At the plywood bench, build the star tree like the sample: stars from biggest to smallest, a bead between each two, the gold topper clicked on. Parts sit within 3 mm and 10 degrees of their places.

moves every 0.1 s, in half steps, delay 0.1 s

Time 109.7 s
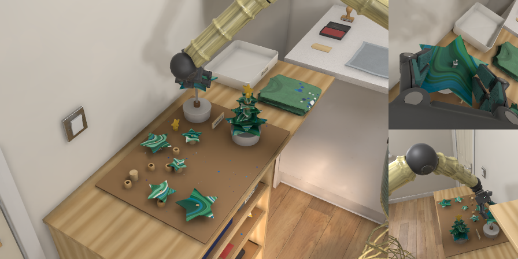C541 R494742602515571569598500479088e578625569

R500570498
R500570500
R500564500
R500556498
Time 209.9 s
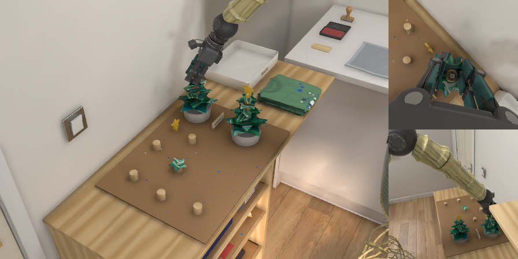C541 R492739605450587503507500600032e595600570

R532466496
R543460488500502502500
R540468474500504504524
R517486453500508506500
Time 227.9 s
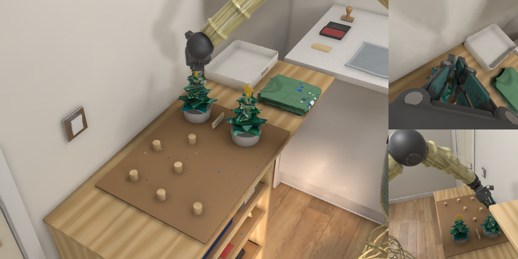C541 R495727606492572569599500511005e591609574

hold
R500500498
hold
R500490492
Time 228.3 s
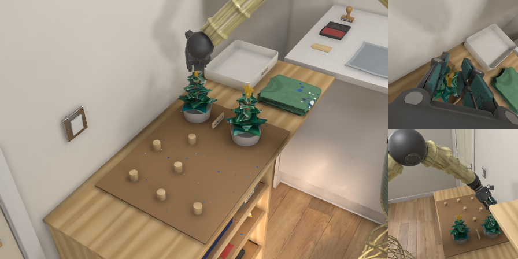C541 R495727606492572569599500511028e591609574

R503470482
R506452464
R507444442
R506444432500500500540
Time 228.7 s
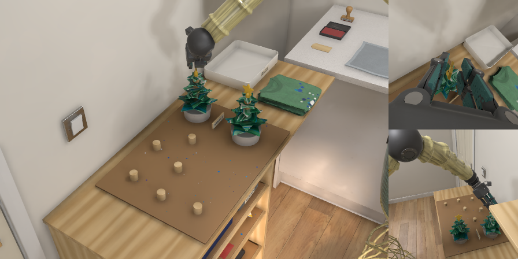C541 R495719600492572569599500511028e593605573

R506452436500500500540
R507464448500502498540
R504474466500502498540
R503486480500500500540
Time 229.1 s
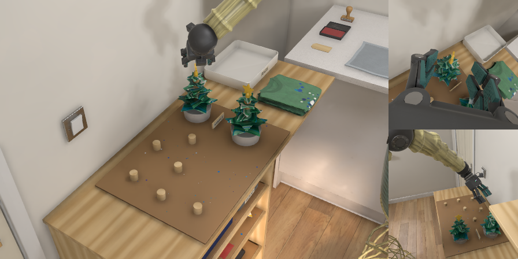C541 R497710588492572569599500511075e595597566

R501494490500500500528
hold
hold
hold
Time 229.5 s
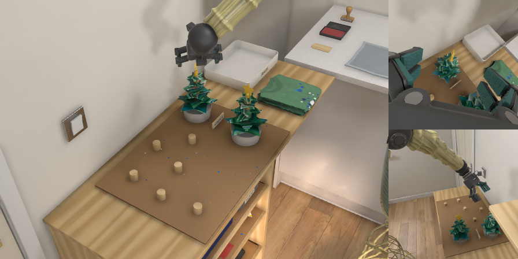C541 R497709586492572569599500511112e595596565

hold
hold
hold
hold
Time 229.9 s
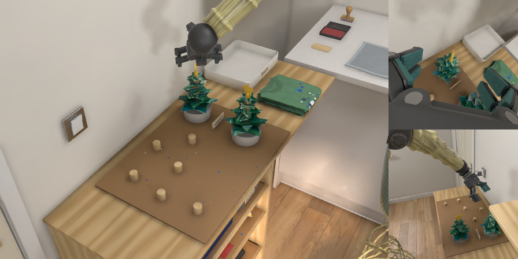C541 R497709586493572569599500511112e595596565

hold
hold
hold
hold
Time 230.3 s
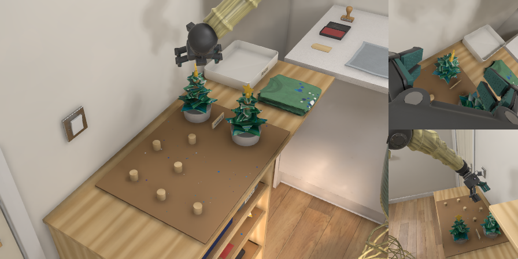C541 R497709586493572569599500511112e595596565

done
